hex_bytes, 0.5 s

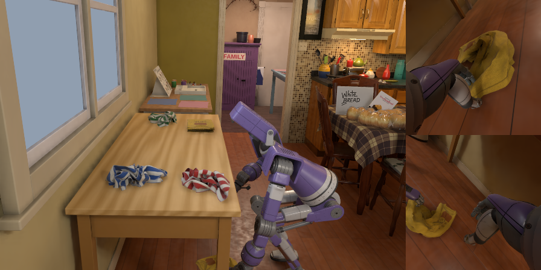R 192 1107 1944, 0 100 0, -93 0 -36, 51, tips 15 13 124, 21 80 126, 4 80 126, -13 81 122. L 199 1434 1633, -1 100 1, 71 2 -71, 45, tips 15 -17 124, 21 -76 125, 4 -78 125, -13 -74 122. Base. Camera 1450, 1 30 95, 100 -2 0

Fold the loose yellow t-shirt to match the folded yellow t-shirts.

8008008008008008007678008008008008008008008008008008008007F6802813800800800B797FE7BF7F67FF8297F580182B7F480081B7FE800800800
